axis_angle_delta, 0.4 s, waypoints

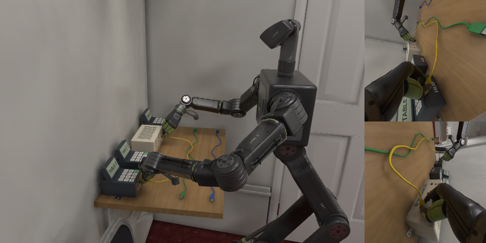R 550 -318 54, 64 7 -76, -8 100 3, 0, tips 19 40 122, 16 63 126, 7 45 63, -11 43 56, -22 42 51. L 566 159 55, 56 -17 -81, 17 98 -8, 0, tips 19 -41 122, 15 -64 126, 7 -45 63, -10 -43 56, -22 -42 51. Base. Camera 297 1283 757, 9 -93 -36, -99 -10 1

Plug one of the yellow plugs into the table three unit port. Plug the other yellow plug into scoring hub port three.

right position: 1.7 -0.4 0.1; rotation: -0.39 -0.49 0.78 0.9; thumb: 0.2 3.4 -2.0; index: 1.0 -4.7 -2.9; middle: 0.0 0.0 0.0; ring: 0.0 0.0 0.0; little: 0.0 0.0 0.0
left position: 1.7 0.2 0.1; rotation: 0.16 -0.81 0.57 0.7; thumb: 0.2 -3.4 -2.0; index: 1.1 5.0 -3.1; middle: 0.0 0.0 0.1; ring: 0.0 0.0 0.0; little: 0.1 0.1 0.0
base: 0.1 0.0 0.0
